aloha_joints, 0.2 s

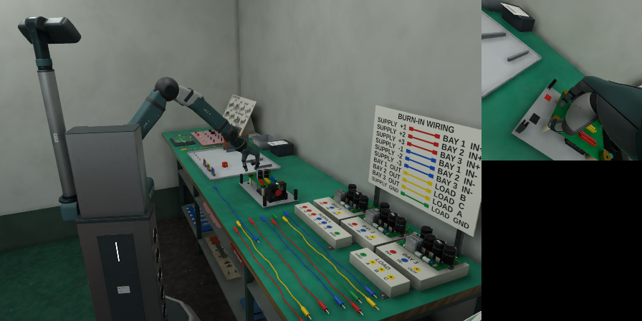R joints 66 33 102 7 10, 328 -549 900, 10 2 -99, 28 -96 1, 20, tips 15 23 124, 15 72 126, 6 43 74. Torso joints 581. Base. Camera -1343 -415 1527, 94 -5 -33, -6 -100 -3
[1.150, 0.572, 1.787, 0.124, 0.167, 0.21, 0.015, 0.023, 0.124, 0.015, 0.072, 0.126, 0.006, 0.043, 0.074, 0.581, 0.000, 0.000, 0.000]

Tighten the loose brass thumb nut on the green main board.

[1.149, 0.572, 1.788, 0.121, 0.157, 0.20, 0.015, 0.023, 0.124, 0.015, 0.072, 0.126, 0.006, 0.043, 0.074, 0.581, 0.000, 0.000, 0.000]
